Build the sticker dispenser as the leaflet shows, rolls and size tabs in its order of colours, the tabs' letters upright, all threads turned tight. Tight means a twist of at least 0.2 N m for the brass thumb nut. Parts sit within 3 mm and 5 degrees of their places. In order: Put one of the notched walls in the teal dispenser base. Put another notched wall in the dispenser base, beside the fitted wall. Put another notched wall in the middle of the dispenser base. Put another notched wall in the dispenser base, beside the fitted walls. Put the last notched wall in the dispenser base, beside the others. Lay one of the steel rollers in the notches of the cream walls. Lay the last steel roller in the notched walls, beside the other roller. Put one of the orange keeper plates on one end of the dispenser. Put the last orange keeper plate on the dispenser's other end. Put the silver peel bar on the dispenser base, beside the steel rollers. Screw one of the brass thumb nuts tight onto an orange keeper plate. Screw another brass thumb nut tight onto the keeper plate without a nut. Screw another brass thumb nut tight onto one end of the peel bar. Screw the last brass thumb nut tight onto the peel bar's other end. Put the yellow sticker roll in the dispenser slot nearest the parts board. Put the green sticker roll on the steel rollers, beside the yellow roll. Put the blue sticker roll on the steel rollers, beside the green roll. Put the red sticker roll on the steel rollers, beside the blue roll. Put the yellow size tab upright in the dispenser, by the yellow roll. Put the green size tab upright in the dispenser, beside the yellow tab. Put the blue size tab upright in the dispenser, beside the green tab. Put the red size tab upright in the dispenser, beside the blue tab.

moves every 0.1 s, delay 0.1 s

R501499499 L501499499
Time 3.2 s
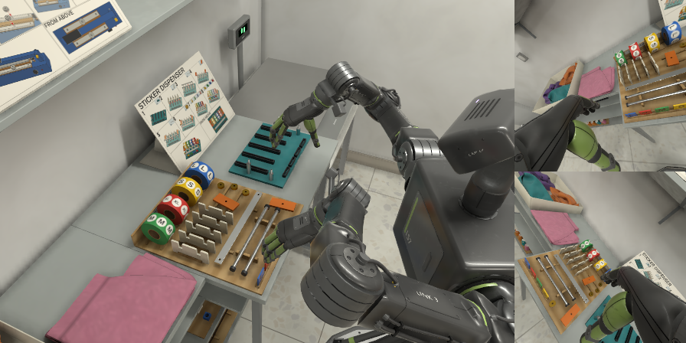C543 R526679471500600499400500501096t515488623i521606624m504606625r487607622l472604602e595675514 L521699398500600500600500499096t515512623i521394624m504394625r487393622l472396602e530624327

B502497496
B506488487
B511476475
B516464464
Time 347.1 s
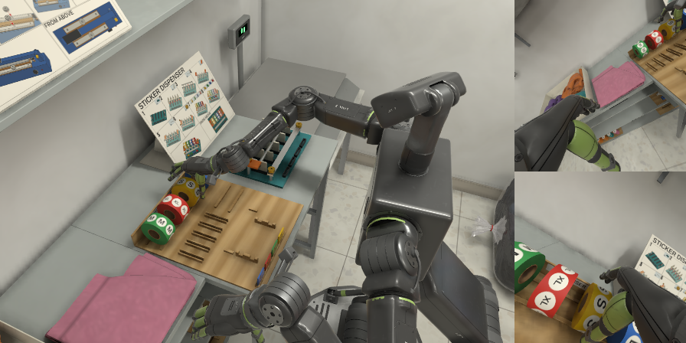C543 R444735485466594505415467542096t515488623i524606624m506606625r490540566l479539559e537680525 L488693345500600500595500469096t515512623i521394624m504394625r487393622l472396602e556691299

hold
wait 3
R502498501
hold
hold
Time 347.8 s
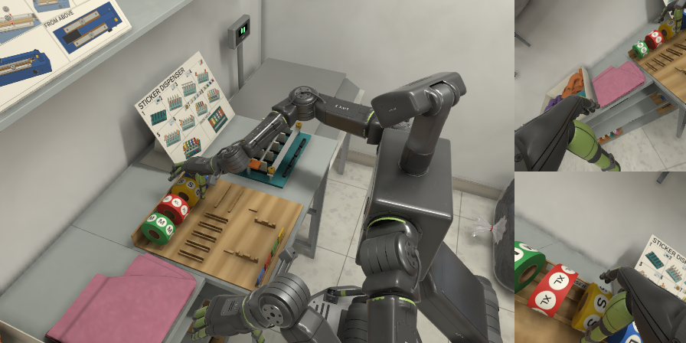C543 R444734486466594505415467542096t515488623i524606624m506606625r490540566l479539559e537680525 L488693345500600500595500469096t515512623i521394624m504394625r487393622l472396602e556691299

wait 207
R499506503
R498514505500500501500
R499516504
R500512502
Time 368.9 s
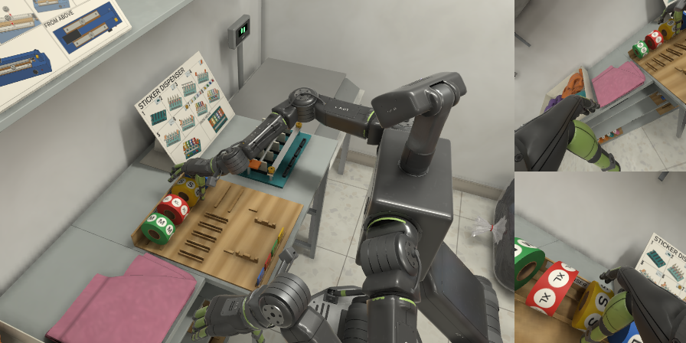C543 R444739487465594505415466541096t515488623i524606624m506606625r490540566l479539559e537684525 L488693345500600500595500469096t515512623i521394624m504394625r487393622l472396602e556691299

R501506501
R502501501
hold
Rt500510501i500492501m500494500
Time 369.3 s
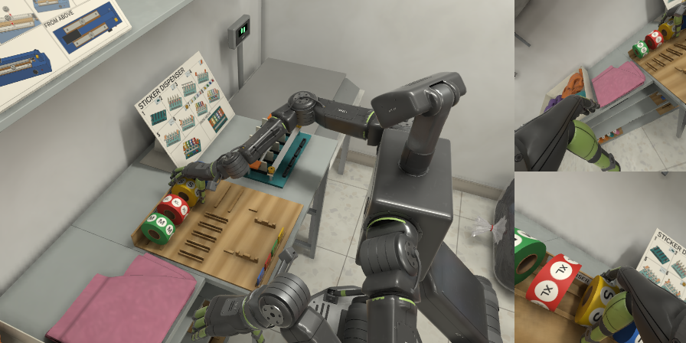C543 R444741487465594505416466541096t515488623i524606624m506606625r490540566l479539559e537685525 L488693345500600500595500469096t515512623i521394624m504394625r487393622l472396602e556691299

Rt500517501i500485501m500488500
Rt500515501i500486501m500488500
Rt500500501i500499500m500488500
Rt500506501i499497501m500498500
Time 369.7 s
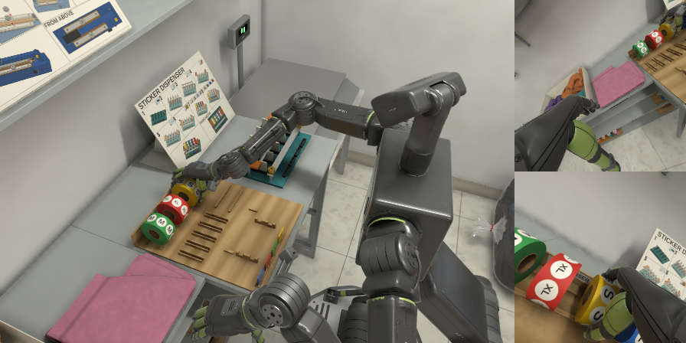C543 R444741487465594505415466541085t515497624i524597625m506598625r490540566l479539559e537685525 L488693345500600500595500469096t515512623i521394624m504394625r487393622l472396602e556691299

Rt501516501i499494501m500496500r500500498l500500498
Rt501525500i499490501m500494500r500500497
Ri500489501m500491500l501500497
R501496501t500521501i500488502r500500497
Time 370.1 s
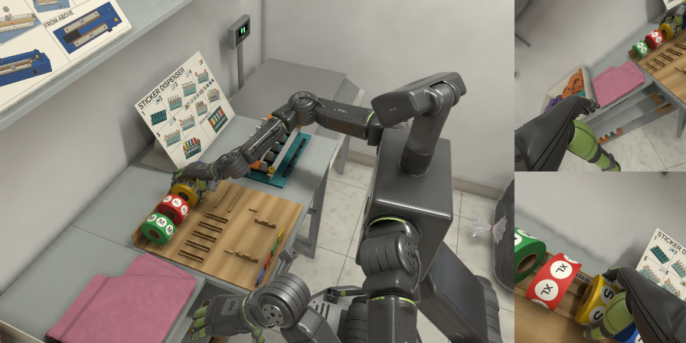C543 R444742487465594505415466541084t515499624i524597625m506598625r490540563l479539557e537685525 L488693345500600500595500469096t515512623i521394624m504394625r487393622l472396602e556691299

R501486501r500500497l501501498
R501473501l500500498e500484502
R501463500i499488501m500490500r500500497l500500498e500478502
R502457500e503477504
